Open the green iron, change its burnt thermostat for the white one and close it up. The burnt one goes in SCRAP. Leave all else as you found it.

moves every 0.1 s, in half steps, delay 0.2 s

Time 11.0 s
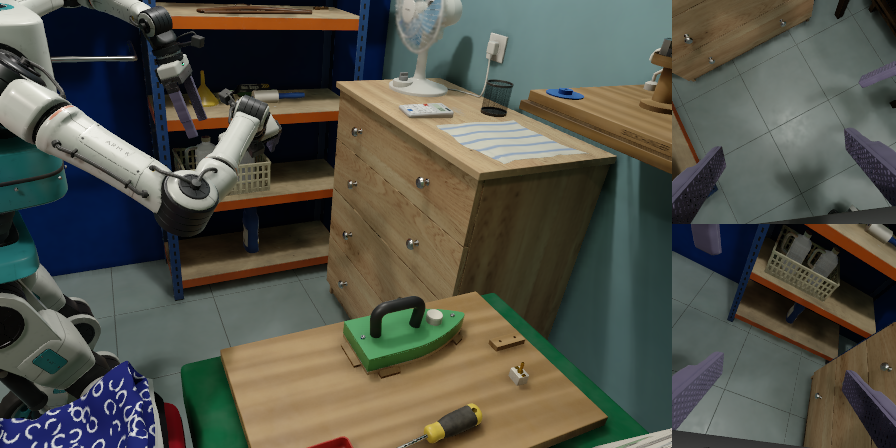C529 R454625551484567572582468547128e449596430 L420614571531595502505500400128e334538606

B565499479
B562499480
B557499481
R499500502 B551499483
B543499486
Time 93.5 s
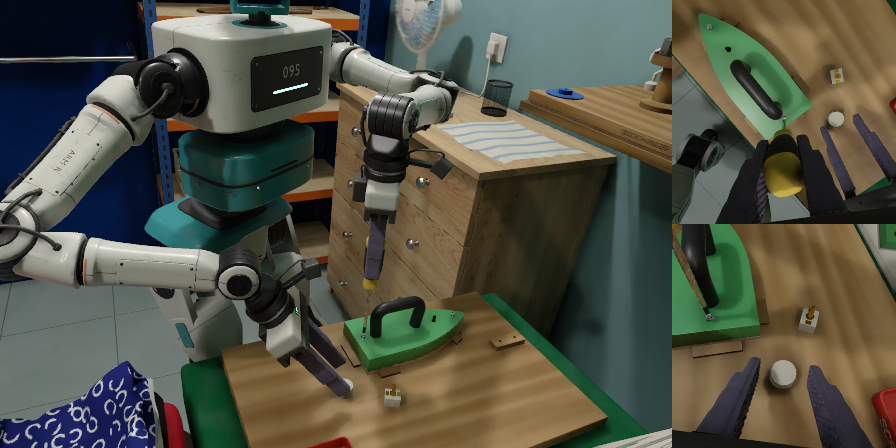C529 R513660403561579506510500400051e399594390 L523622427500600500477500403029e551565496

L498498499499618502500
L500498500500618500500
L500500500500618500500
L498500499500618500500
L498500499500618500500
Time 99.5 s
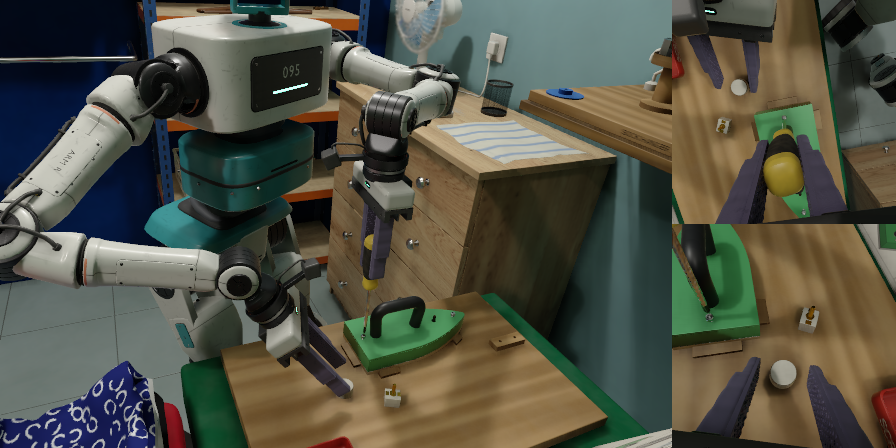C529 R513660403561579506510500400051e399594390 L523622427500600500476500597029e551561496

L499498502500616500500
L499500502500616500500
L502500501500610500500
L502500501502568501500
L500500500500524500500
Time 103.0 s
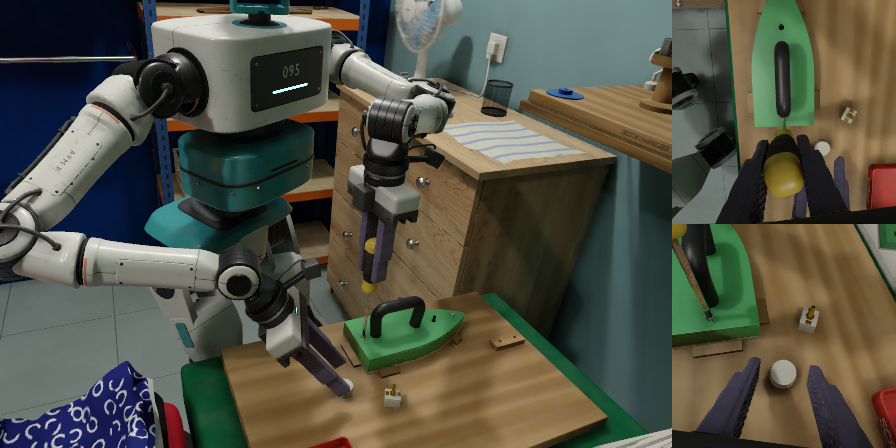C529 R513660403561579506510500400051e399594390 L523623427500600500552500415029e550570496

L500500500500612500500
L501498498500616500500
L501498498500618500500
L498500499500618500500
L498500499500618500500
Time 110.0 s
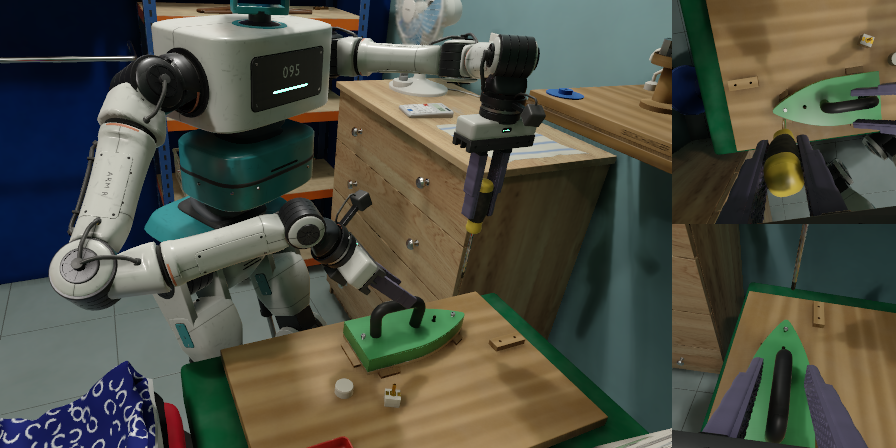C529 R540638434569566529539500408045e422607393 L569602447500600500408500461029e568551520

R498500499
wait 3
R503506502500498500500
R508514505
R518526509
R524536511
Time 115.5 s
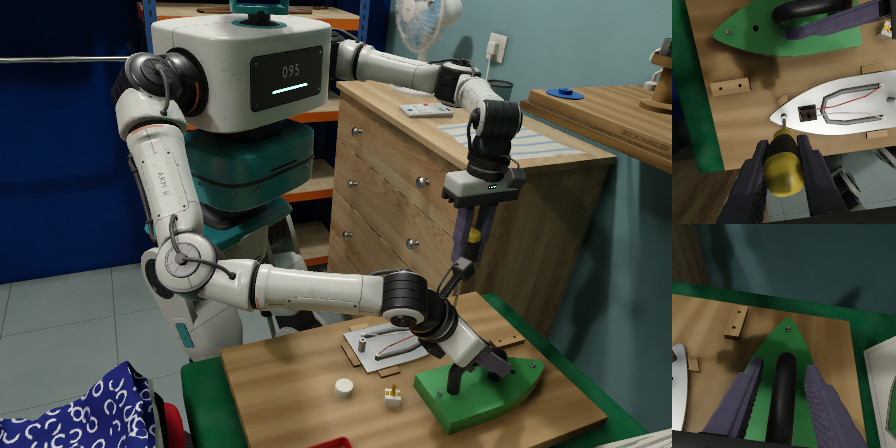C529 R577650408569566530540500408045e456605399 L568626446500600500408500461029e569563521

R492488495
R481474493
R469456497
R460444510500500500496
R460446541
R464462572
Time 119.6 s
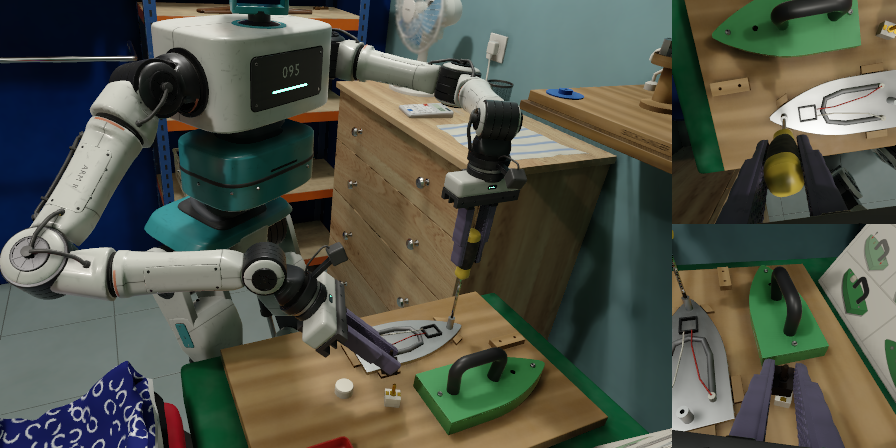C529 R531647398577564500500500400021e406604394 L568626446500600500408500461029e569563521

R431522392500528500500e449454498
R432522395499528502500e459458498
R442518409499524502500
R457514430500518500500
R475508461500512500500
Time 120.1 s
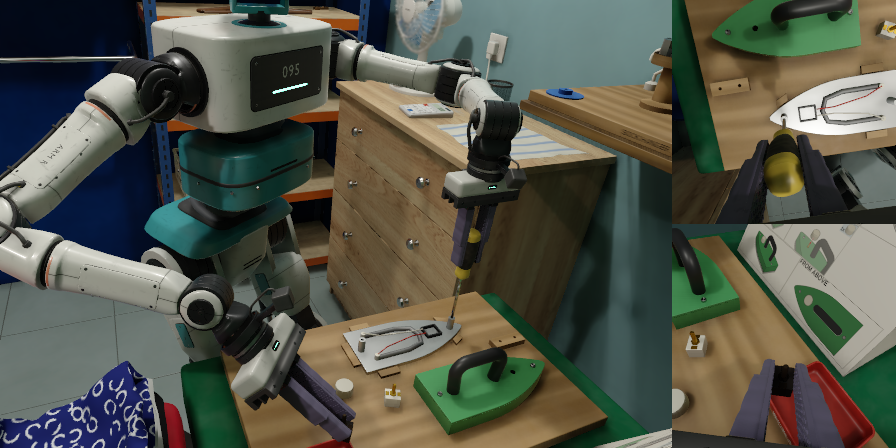C529 R513652369574564480474500403021e391592393 L568626446500600500408500461029e569563521

R491502485
hold
hold
hold
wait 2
R502502501
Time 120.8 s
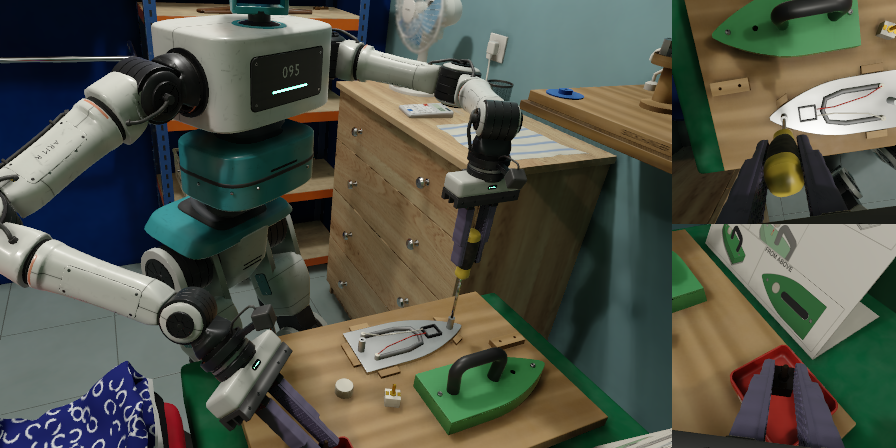C529 R508654362572564475467500406021e389590394 L568626446500600500408500461029e569563521

hold
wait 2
R500500496
R501500491498500499500
R502506494
R502514497
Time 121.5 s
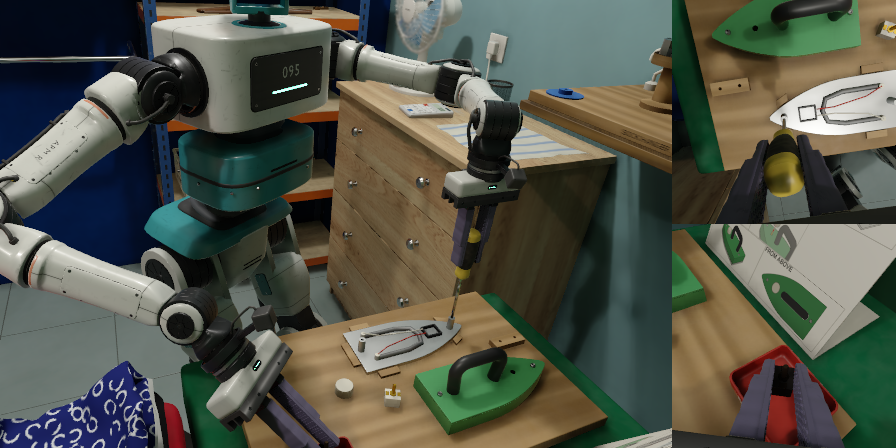C529 R508654361573564475467500406021e389590394 L568626446500600500408500461029e569563521

R501524498
R500532500
R500534500
R500530500500500500520
R500520500
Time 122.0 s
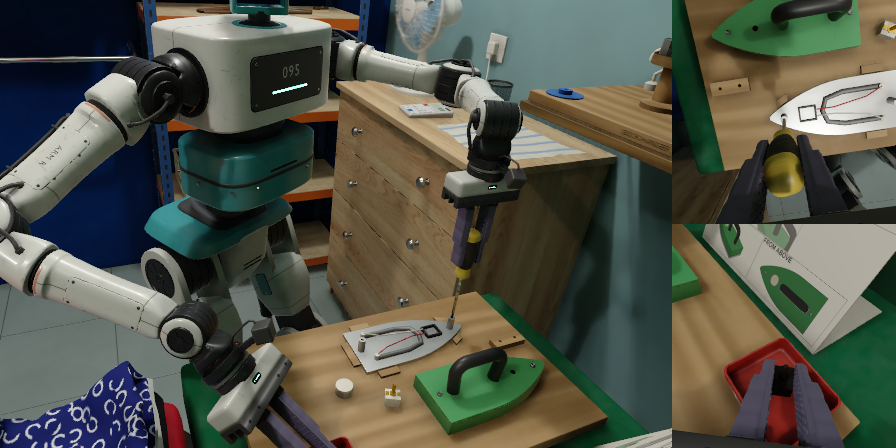C529 R509659361573563475467500405021e390593395 L568626446500600500408500461029e569563521

R501510498
hold
R500500500
hold
hold
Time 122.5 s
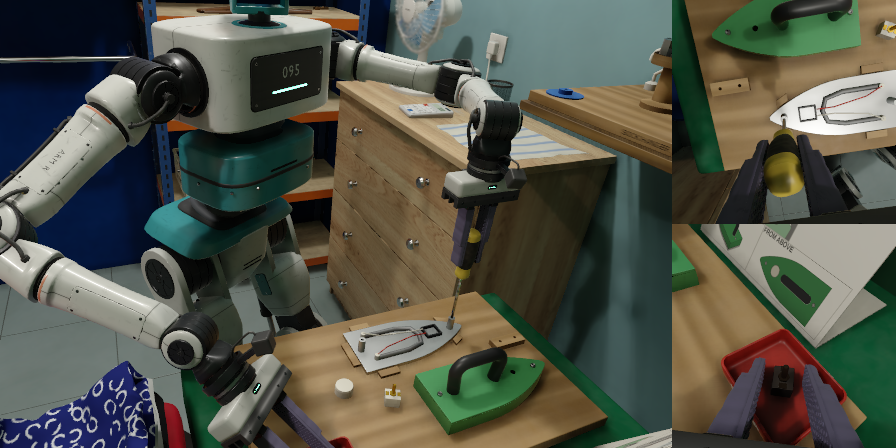C529 R509663360573563475467500406041e391596396 L568626446500600500408500461029e569563521

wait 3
R496484502
R494466506
R498450518499498502500
R511442535501494503500e494464484
R537452561501488503500
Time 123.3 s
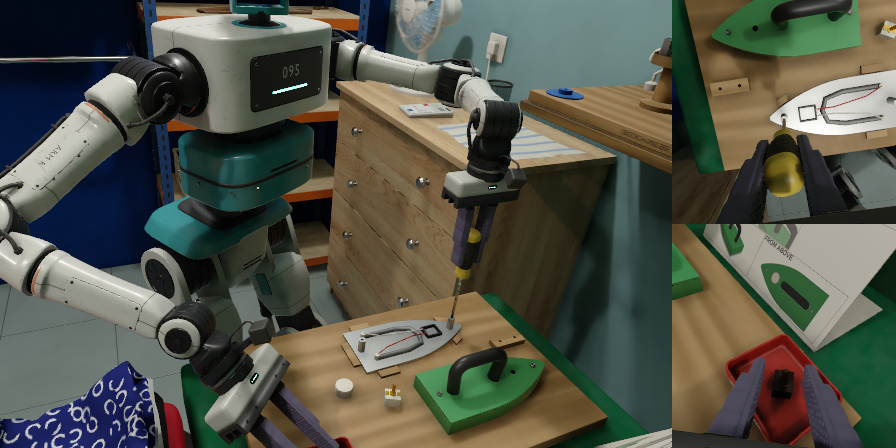C529 R508658361573564475467500405041e389593395 L568626446500600500408500461029e569563521

R562470582502482501500
R572490596502480501500
R572504598501478503500
R572520596501478503500
R566530587502482501500
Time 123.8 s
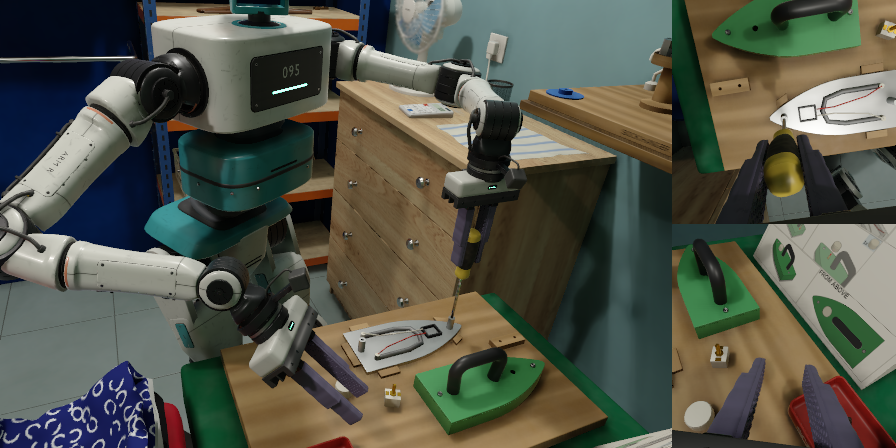C529 R521649382574565485481500402041e394597394 L568626446500600500408500461029e569563521

R546526562502488501500e545536512
R526516538502492501500
R510508514500496500500
hold
R500500500
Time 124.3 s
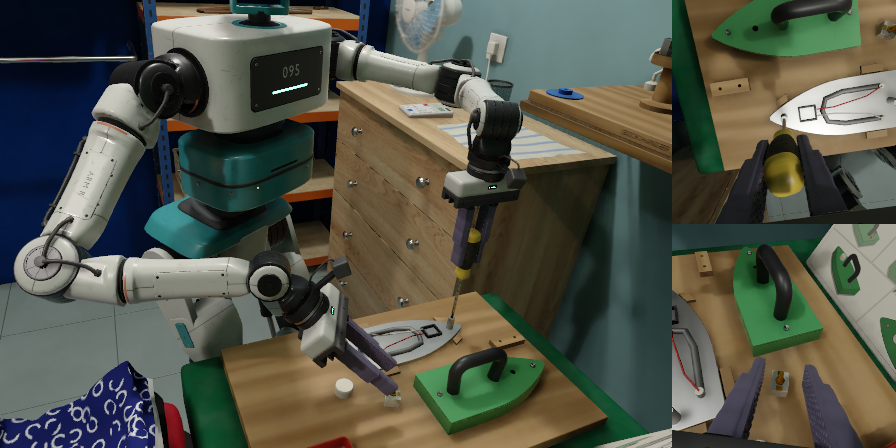C529 R533655399575566495493500400041e408609398 L568626446500600500408500461029e569563521

hold
hold
R503506499
R506514499
R508524498
R511534498
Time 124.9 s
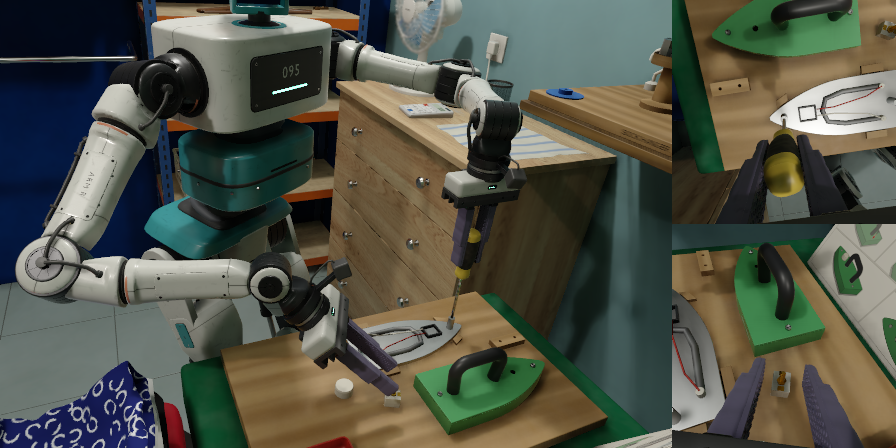C529 R534656399575566495494500400041e408610398 L568626446500600500408500461029e569563521

R511534498
R510530499500500500460
R506518499
R502508501
hold
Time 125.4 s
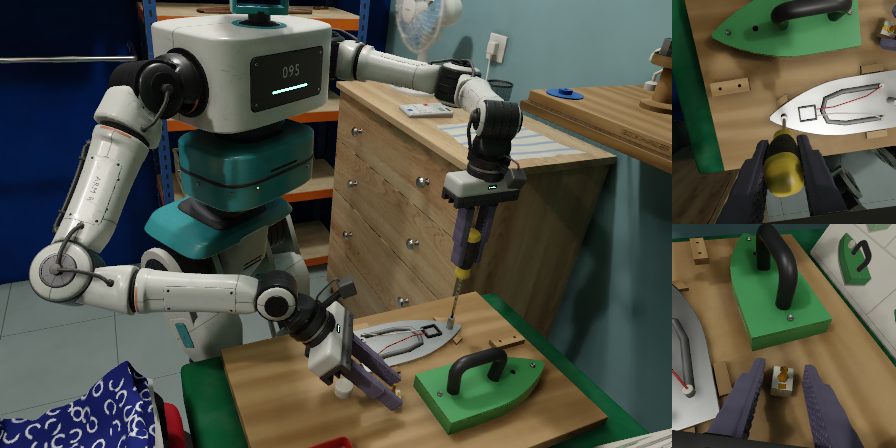C529 R536663399575566495494500400041e411613400 L568626446500600500408500461029e569563521

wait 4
R501500498
hold
hold
hold
R502478501
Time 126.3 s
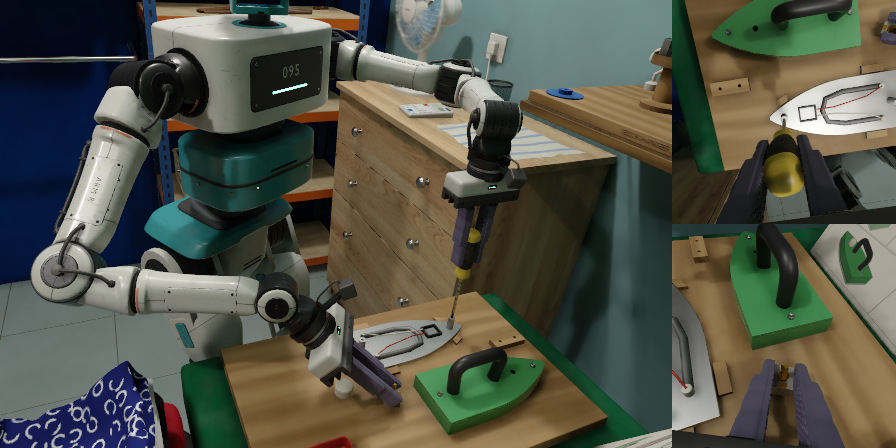C529 R536664399575566495494500400021e411613401 L568626446500600500408500461029e569563521

R505456508500498500500
R517450530502492501500
R531456555502482501500
R548462585500474500500
R556470605500468500500
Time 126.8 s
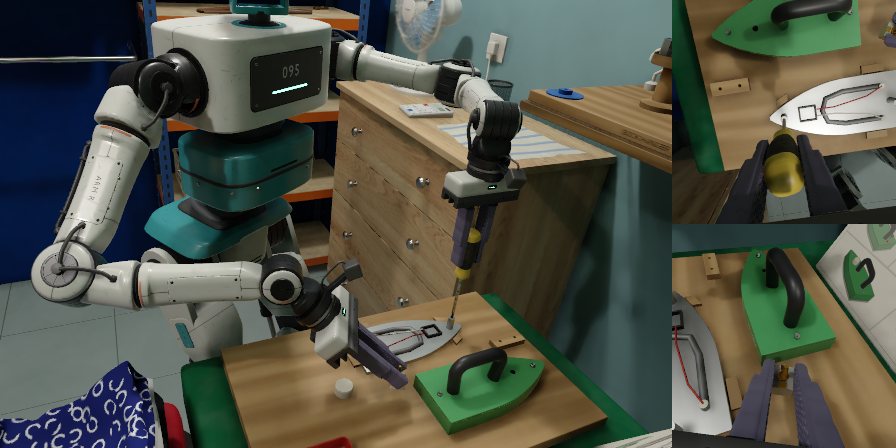C529 R539655403575566499498500400021e412612399 L568626446500600500408500461029e569563521

R559484611500466500500
R559498609501466498500
R556510602501468498500
R547520589500472500500
R531532560500480500500
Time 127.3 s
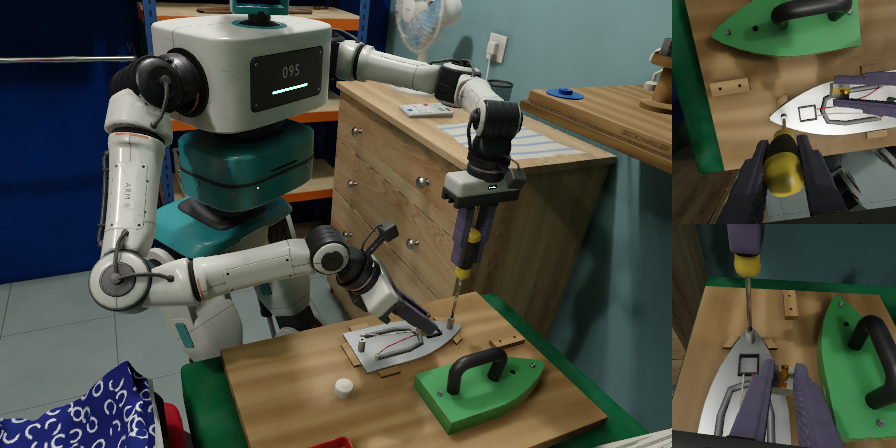C529 R554650432572566521528500404021e431615400 L568626446500600500408500461029e569563521

R514540530501490498500
R504532509
hold
R501504498
hold
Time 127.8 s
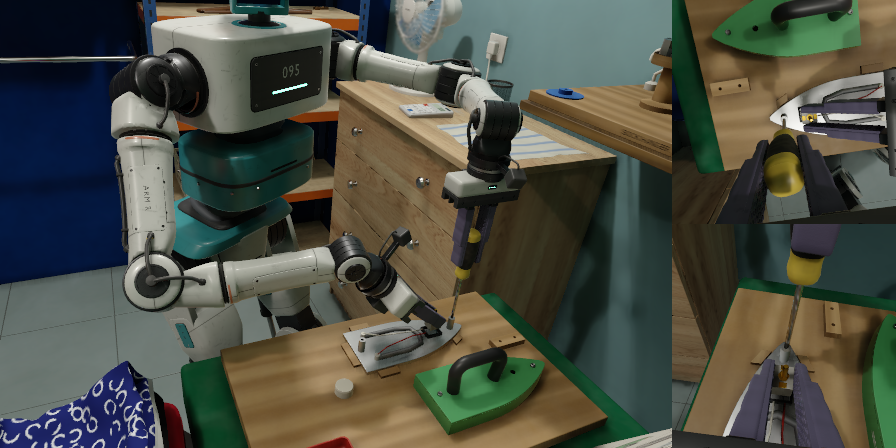C529 R560658443569565530540500408021e440618405 L568626446500600500408500461029e569563521

R500500500
hold
R500500500499500502500
R500502500495500504500e508492495
R500504500492500505500
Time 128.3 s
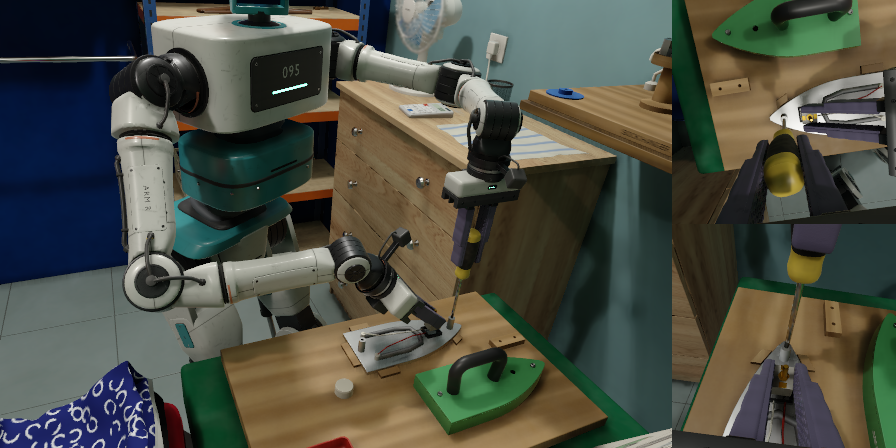C529 R560658443569566530539500408021e440618405 L568626446500600500408500461029e569563521

R499506502490498505500
R499506502490498505500
R500506500493500503500
R500508500
R499508502
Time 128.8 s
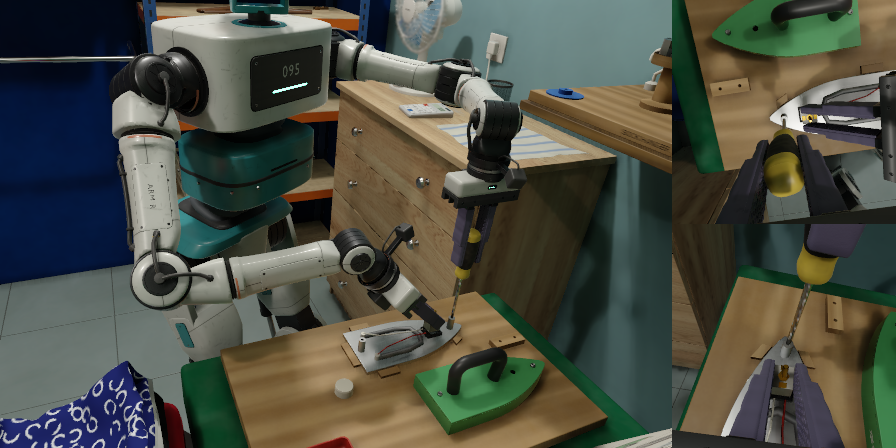C529 R560659443566570525540494409021e443617405 L568626446500600500408500461029e569563521

R501504503
R501502506
R502504508
R500506507506500499500
R500508504509500496500
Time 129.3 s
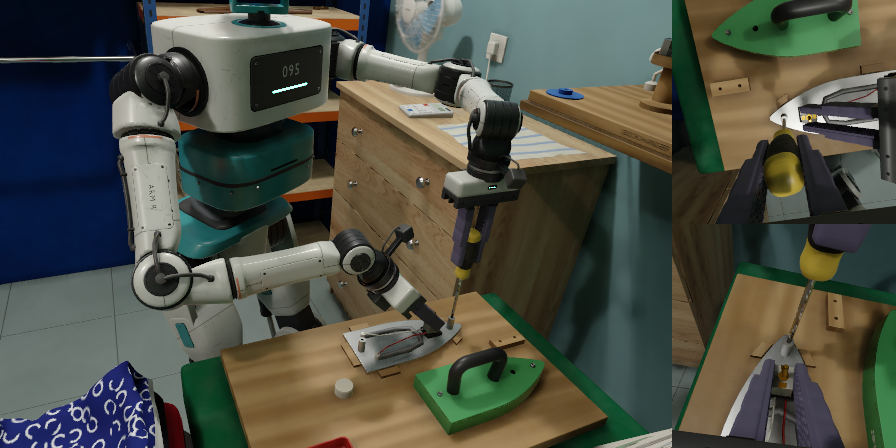C529 R560660443567571524540494408021e443618406 L568626446500600500408500461029e569563521

R499510502514498497500
R498510499511498498500
R498506499507500500500
hold
R499504502500500500500
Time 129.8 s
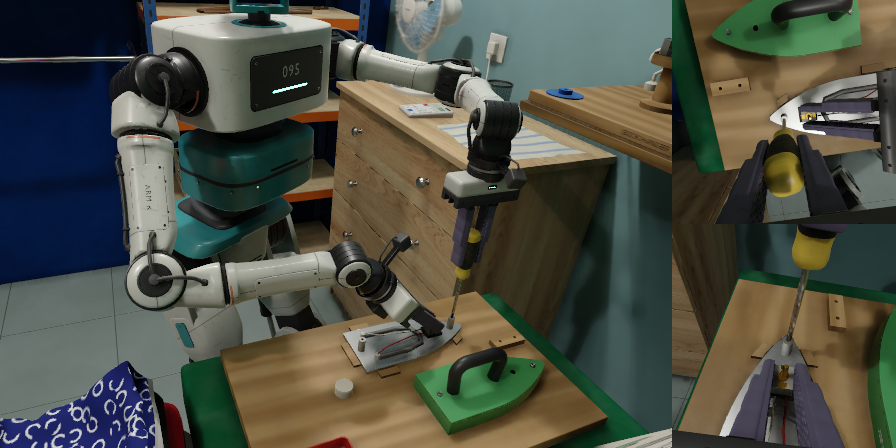C529 R560662443569566530540499408021e441618405 L568626446500600500408500461029e569563521

hold
hold
R499508502
R500512500
R500520500
R500528500
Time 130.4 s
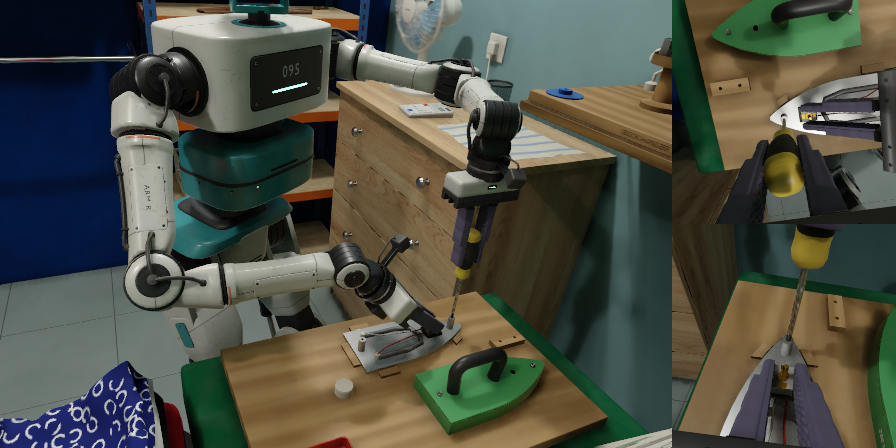C529 R560662443569566530540499408021e440618405 L568626446500600500408500461029e569563521

R498532499
R499534502
R499534502
hold
R499530502
R499522502
R499512502
R499502502
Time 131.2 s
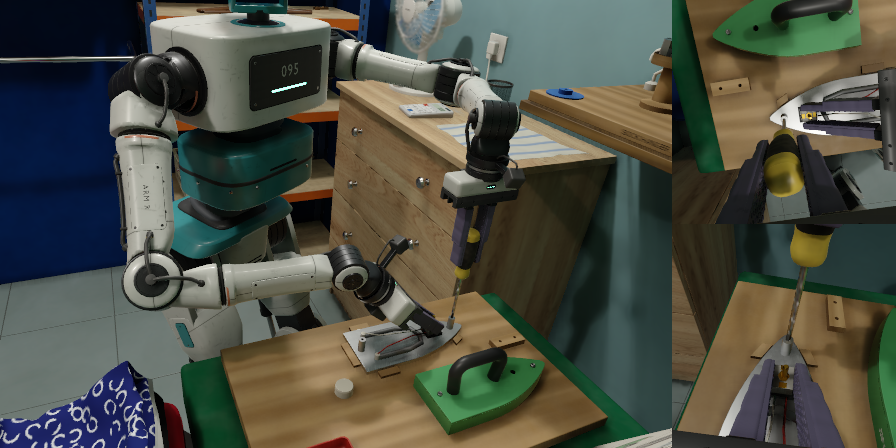C529 R560662443570565530540499408021e440618405 L568626446501600500408501461029e569563521

R499496502
R499490502
hold
hold
R502494501 L500502500
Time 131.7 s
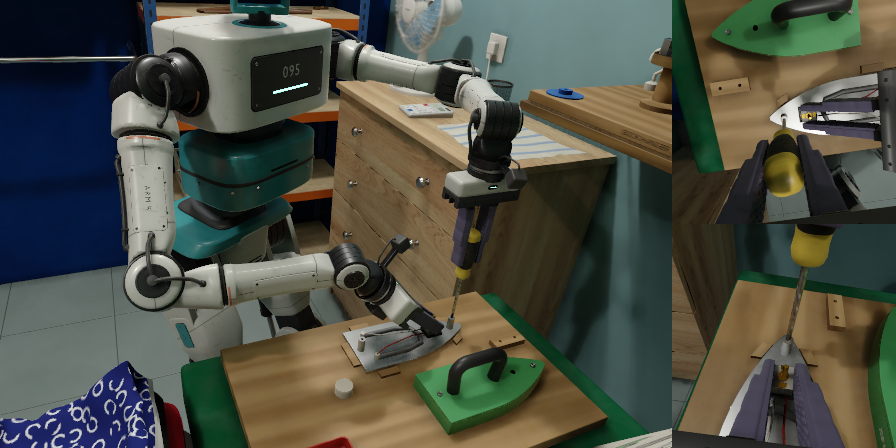C529 R560662443569566529539500408021e440618405 L568626446500600500408500461029e569563521

R502498501 L500494500
L500476500
L500452500
L500422500
R498498499501500503520 L500400500
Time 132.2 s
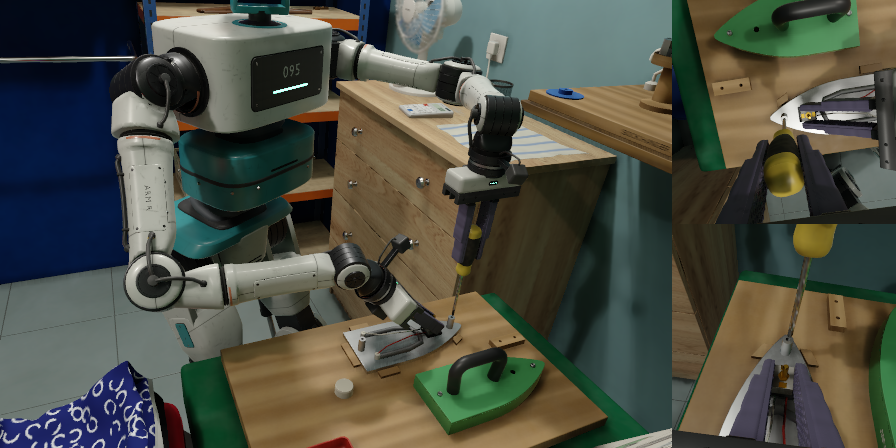C529 R560662443569566530540500408021e440618405 L568623446500600500408500461029e569562521

L497410501
L497436501
L500468500
R500504500500500500500
hold
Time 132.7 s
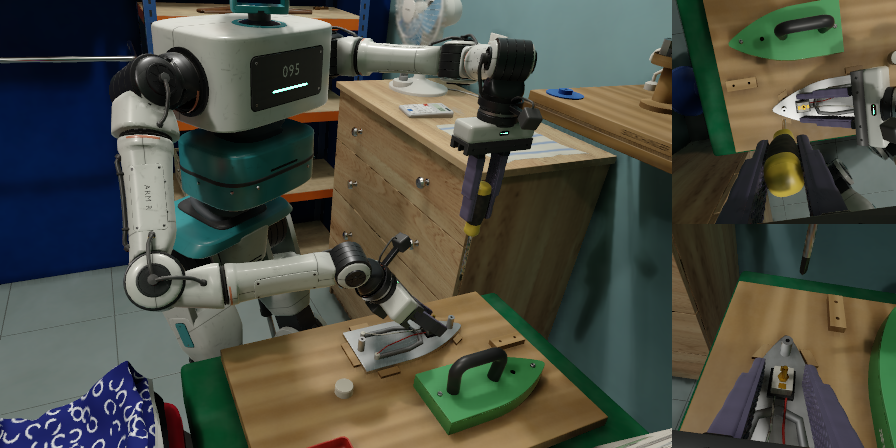C529 R560661443569566530540501408041e440618405 L568602446500600500408500461029e568551520

L500500500
R500500500
hold
R500498500
R497486498
R493468496
R492440486
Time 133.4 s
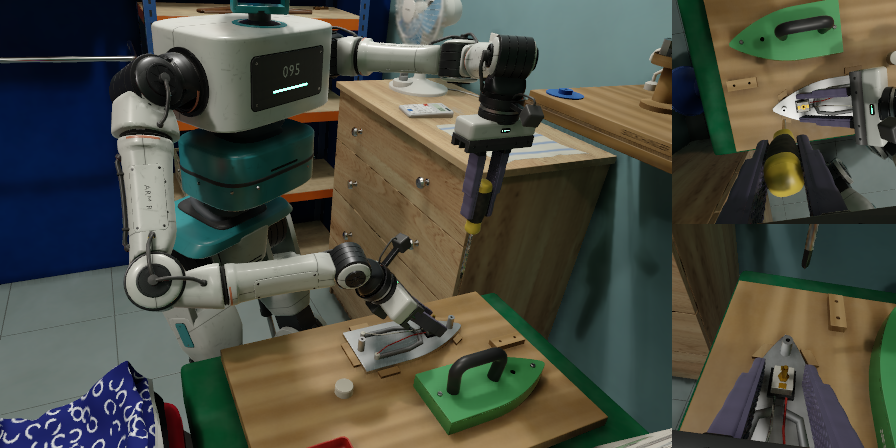C529 R559661443569566530540501408041e440618405 L568602446500600500408500461029e568551520

R494418472500500500505
R507406448
R522408424
R532428409
R534458403
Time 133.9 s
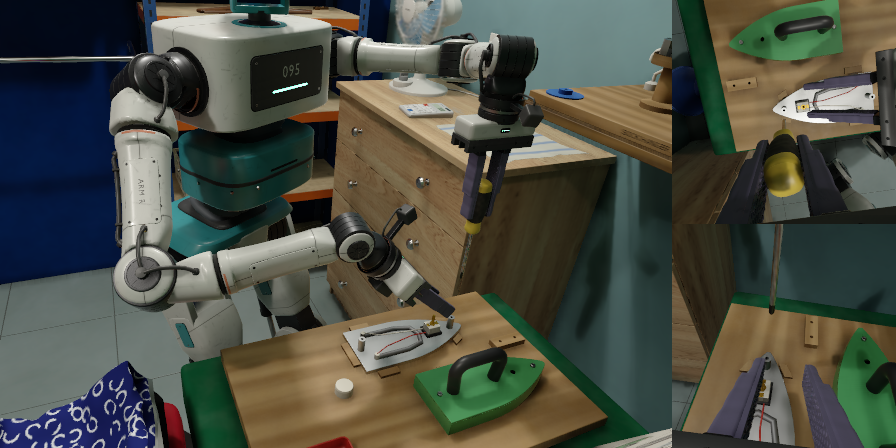C529 R560641434569566530540500408041e440612399 L568602446500600500408500461029e568551520

R534496403
R533524407498500499500
R526532429
R517526454
R508516477
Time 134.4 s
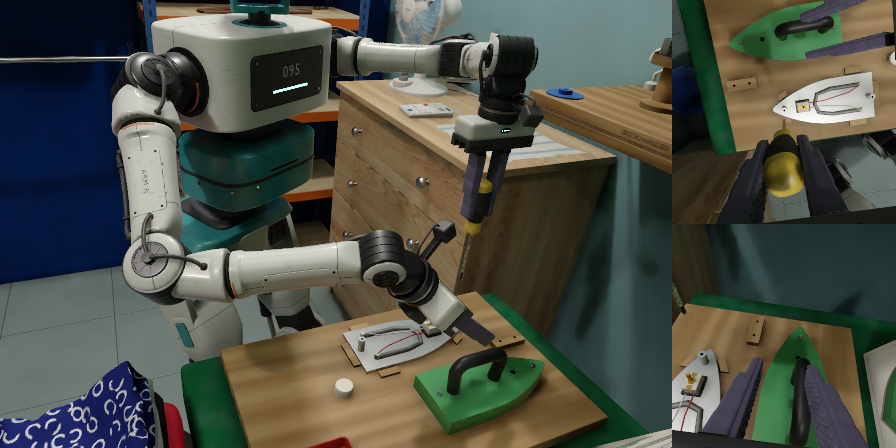C529 R569637409568566531540500409046e447603393 L568602446500600500408500461029e568551520

hold
hold
hold
hold
R503508502
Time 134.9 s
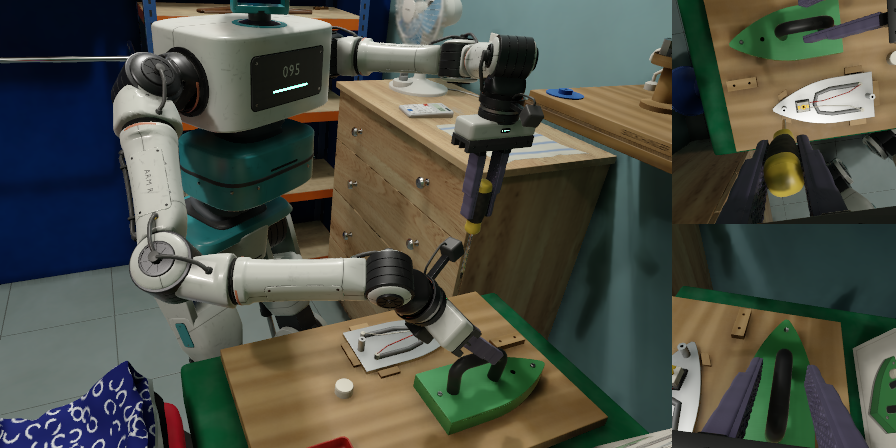C529 R570640405569566530540500408046e449603394 L568602446500600500408500461029e568551520

R510516504
R519526507
R526534512
R526536512
R521530508500502500460
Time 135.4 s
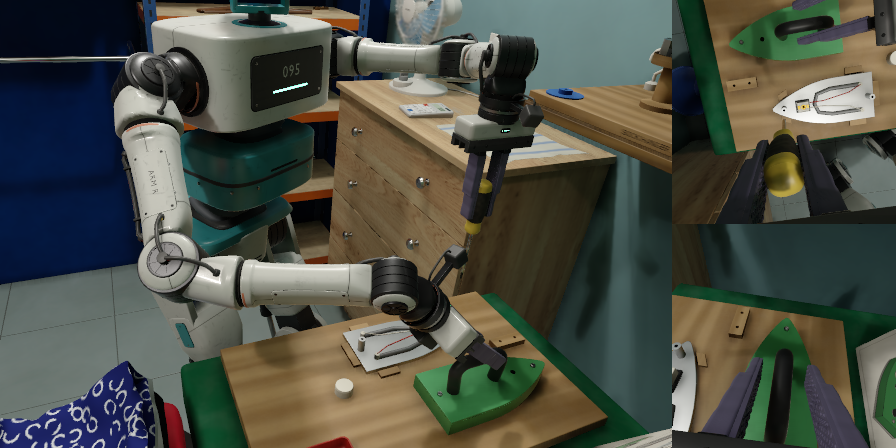C529 R573644406569566530540500408046e451604395 L568602446500600500408500461029e568551520

R511516505500502500460
R505508503500500500460
hold
hold
R500498500500500500471
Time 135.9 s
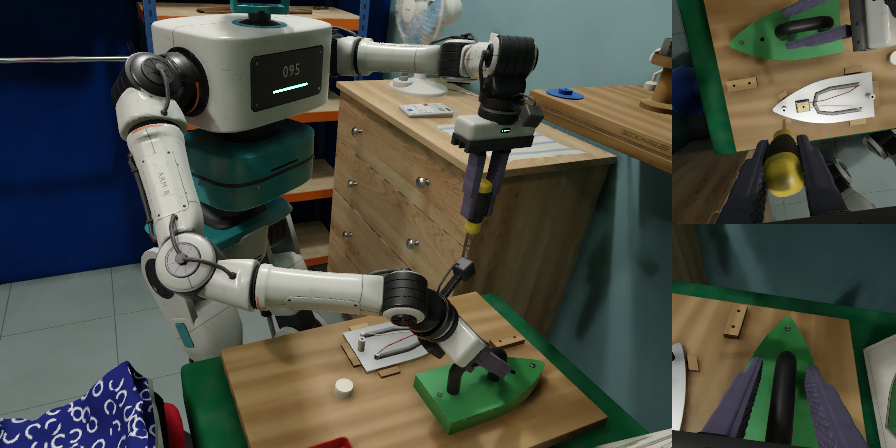C529 R577650408569566530540500408039e456605398 L568602446500600500408500461029e568551520

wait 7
R498498499
hold
hold
R500498500
hold
R500494500
R500482500
R497464501
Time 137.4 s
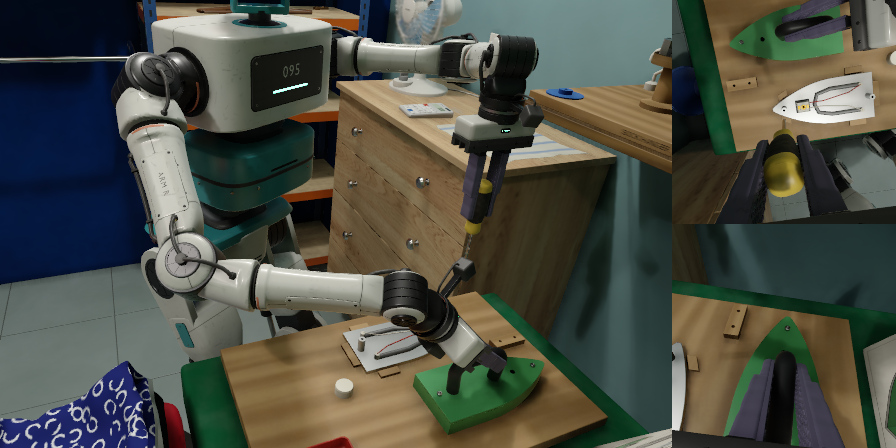C529 R577650408569566530540500408021e456605398 L568602446500600500408500461029e568551520

R488448511
R475438524
R450450549
R429468571
R416478584e429520493
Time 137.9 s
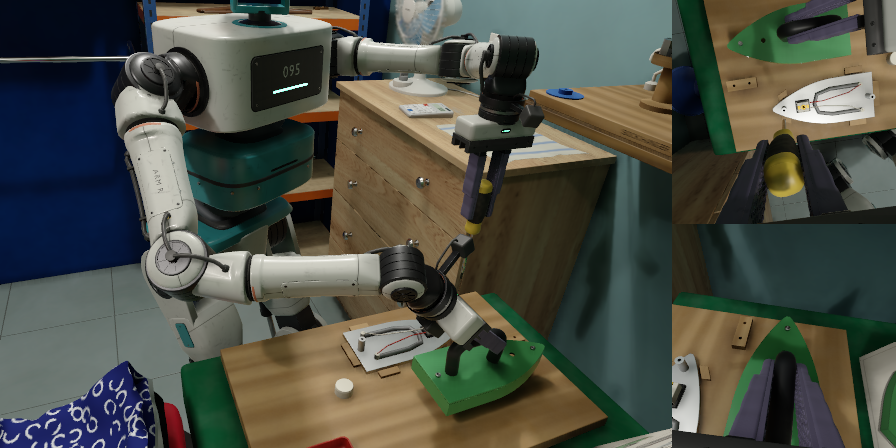C529 R574639410569566529539500408021e453603395 L568602446500600500408500461029e568551520

R415480586
R418486580
R429496571
R453524548
R478546524
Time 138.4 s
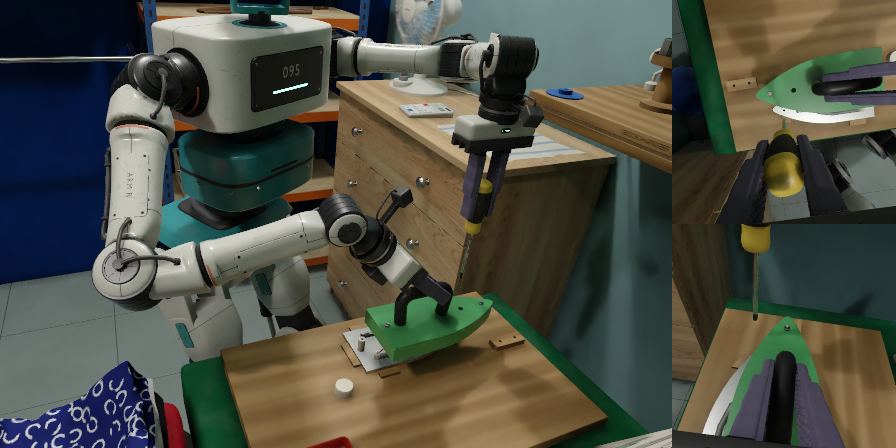C529 R553632431569566529539499408021e435606393 L568602446500600500408500461029e568551520

R492546509
R498532503
R500516500
hold
hold
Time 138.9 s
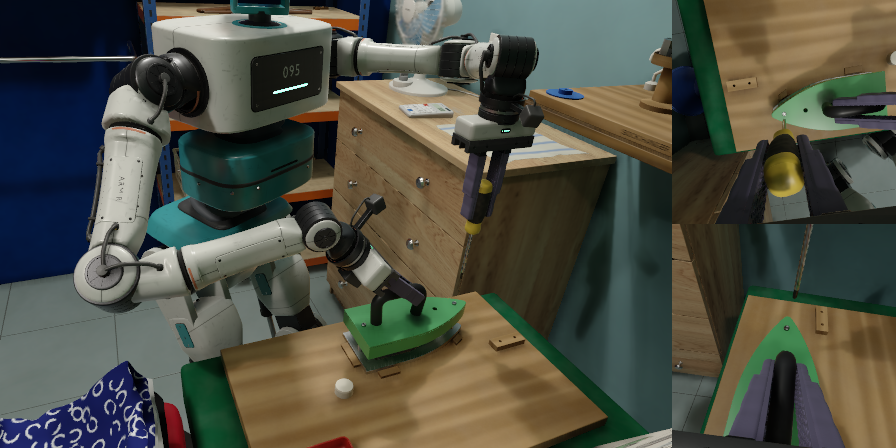C529 R546641438569566530540500408021e429610395 L568602446500600500408500461029e568551520

hold
hold
R500498500501502498500
R500502500
R497510501
R499518502
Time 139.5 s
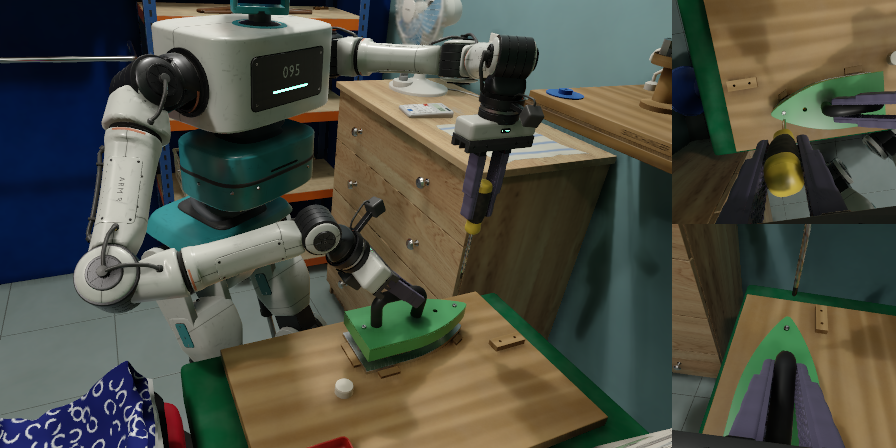C529 R546642437570566530539500408021e428610395 L568602446500600500408500461029e568551520

R500524500
R500520500
R500514500
R500508500
hold
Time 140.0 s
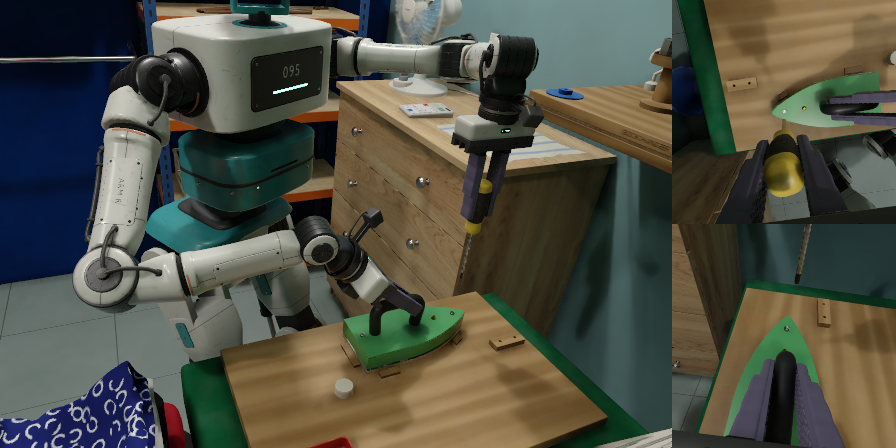C529 R546647437570565530539500408021e427612397 L568602446500600500408500461029e568551520

hold
R498498499
R498498499500500500524
R500498500
hold
hold
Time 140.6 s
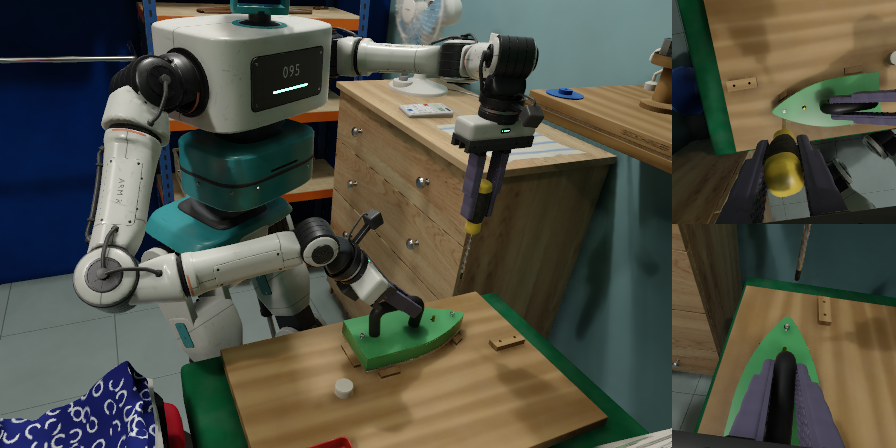C529 R546648437569566529539500408021e427612397 L568602446500600500408500461029e568551520

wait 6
R500502500
hold
hold
hold
R490488496 L501502503500478500500
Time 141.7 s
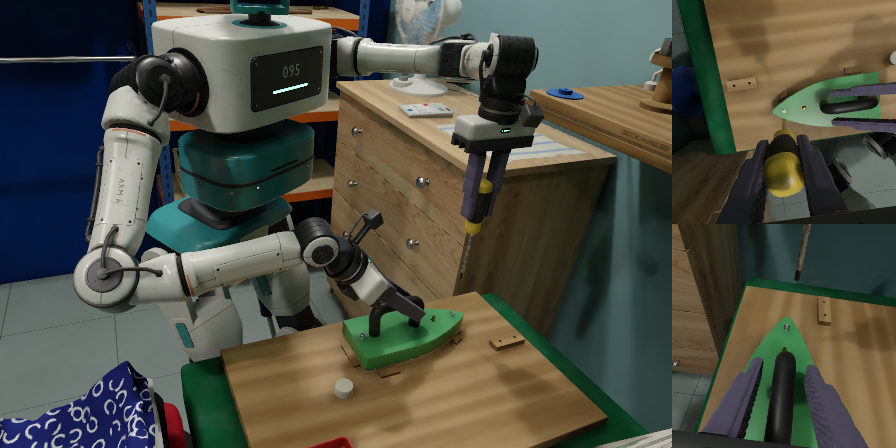C529 R546648437569566529539500408045e427612397 L568602446500600500408500461029e568551520

R479472492 L501508503500450500500
R464456479500502500500 L499518502500422500500
R452448467499506502506 L499528502500402500500
R444458450497512508500 L501534503500392500500
R439476435498516511500 L502536501500390500500
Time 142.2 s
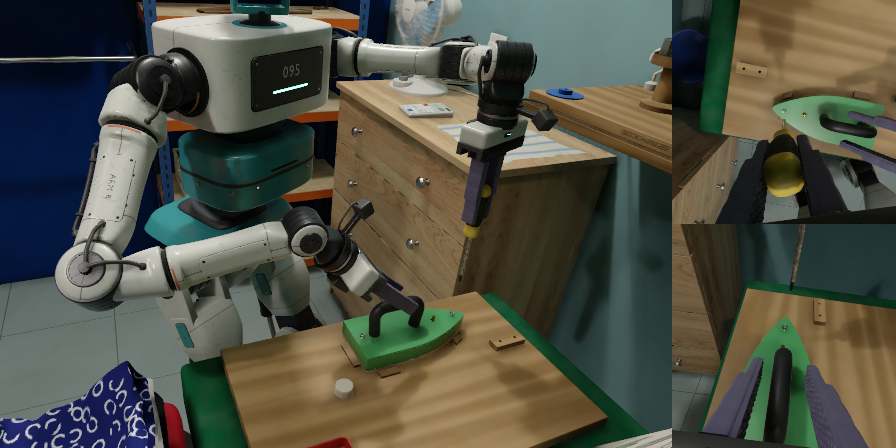C529 R540641434570566528538500407045e423609394 L568605447500600500434500425029e568552520

R437506424497520512500 L500534500500390500500
R436538421498522515500 L497532501500390500500
R438572422498522515500 L499526502500388500500
R441596425497520512500 L502520501500390500500
R451592440496516510500 L500510500500394500500
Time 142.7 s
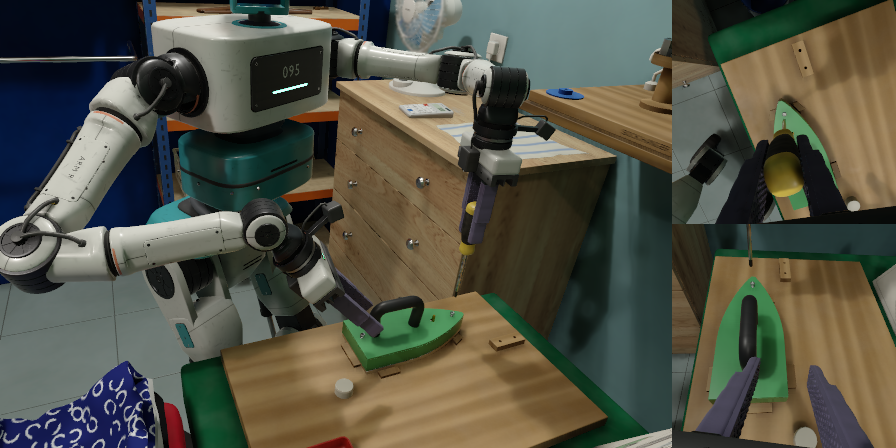C529 R523642415566574515521501402051e407597389 L568614447500600500531500405029e569557521

R463570457497512508500 L497502501500402500500
R481538478 L499498502500432500500
R494512494499504502500 L500500500500464500500
L500500500500484500500
hold
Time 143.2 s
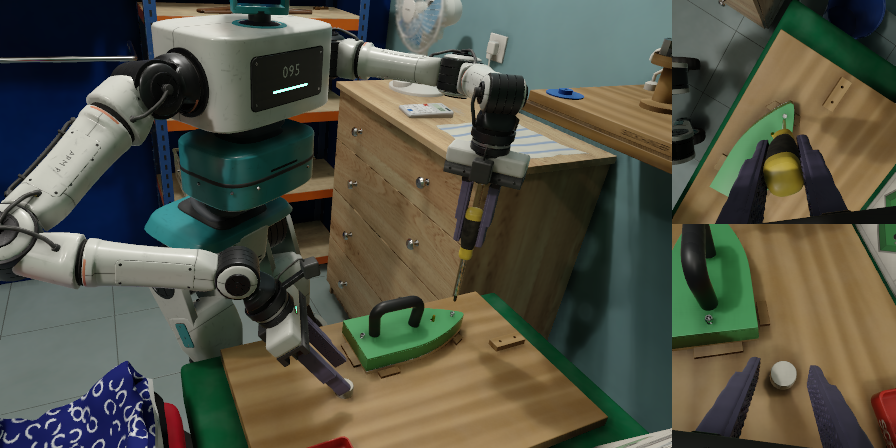C529 R513660403562578506510500400051e398595391 L568616447500600500591500458029e569558522

R500500500
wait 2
L501500498
L501504498
L501516498
L500526500
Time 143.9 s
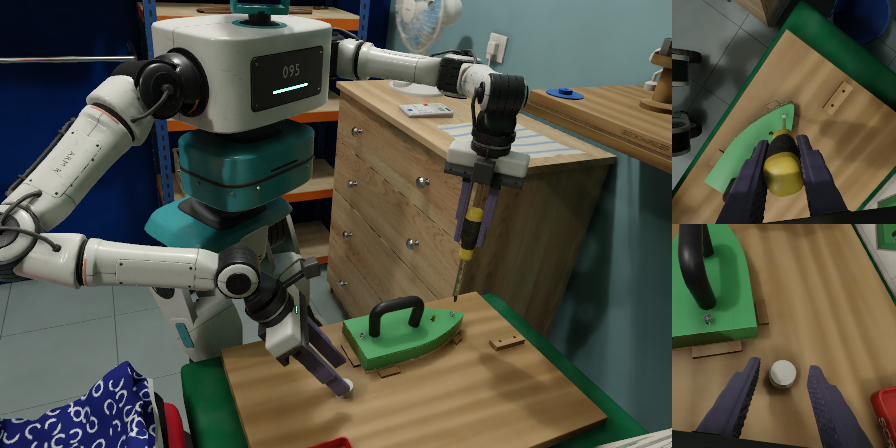C529 R513660403562579505509500400051e398595391 L568616447500600500592500461029e569558522

L500524500
L500520500
L500518500
L500518500500508500500
L502512501500550500500
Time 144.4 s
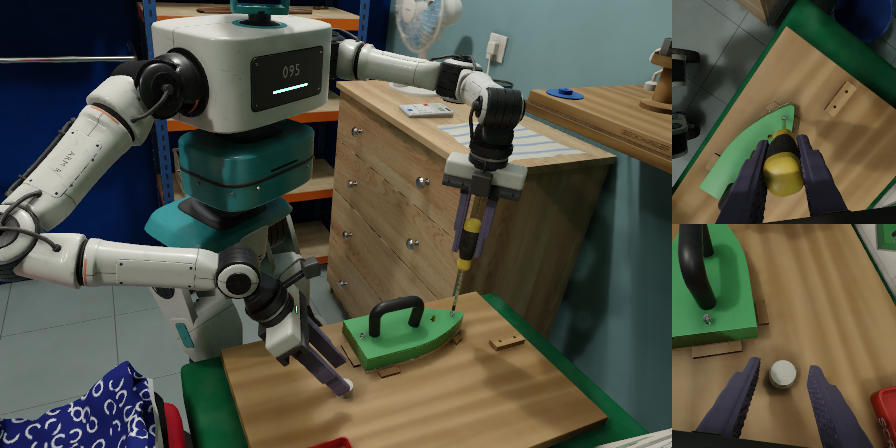C529 R513660403562579505509500400051e398595391 L568622447500600500592500461029e569561522

L500508500500594500500
L503508499499612502500
L501506498499618502500
L500506500498618499500
L500506500498618499500
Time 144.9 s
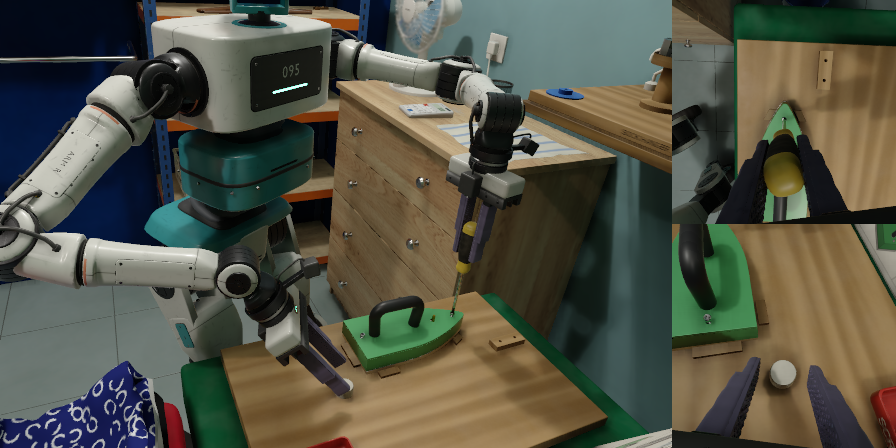C529 R513660403562579505509500400051e398595391 L569623447500600500547500412029e569562522

L501506498500618500500
L501506498500618500500
L501508498500620500500
L501508498500620500500
L500508500500618500500
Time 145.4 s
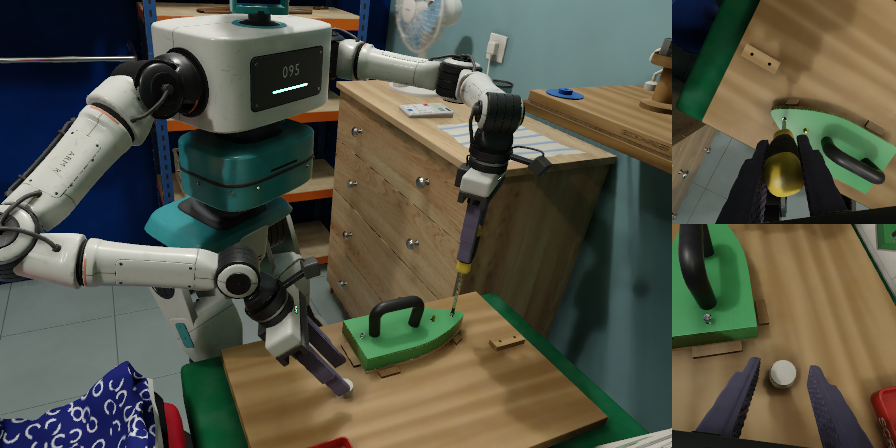C529 R513660403562579505509500400051e398595391 L568623447500600500442500419029e569561522

L500508500498618499500
L500508500500618500500
L501508498500618500500
L500508500500618500500
L500508500498618499500
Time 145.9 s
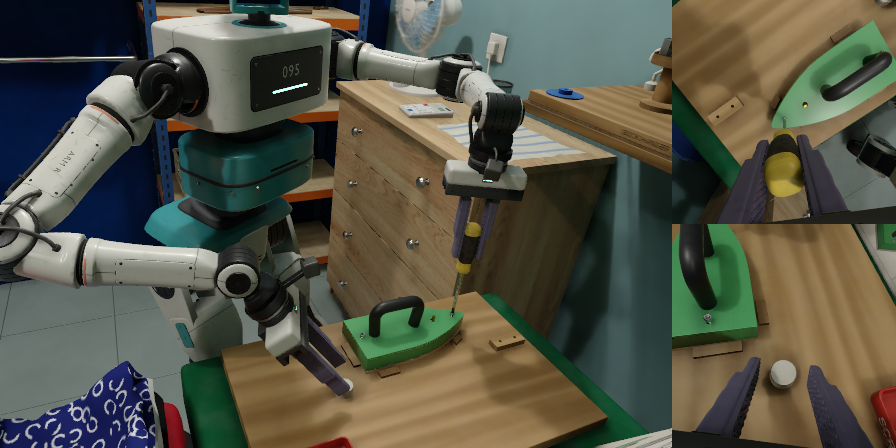C529 R513660403562579505509500400051e398595391 L568623446500600500401500516029e569560521

L500508500498618499500
L500508500500618500500
L500508500500620500500
L500508500500620500500
L502508501500618500500
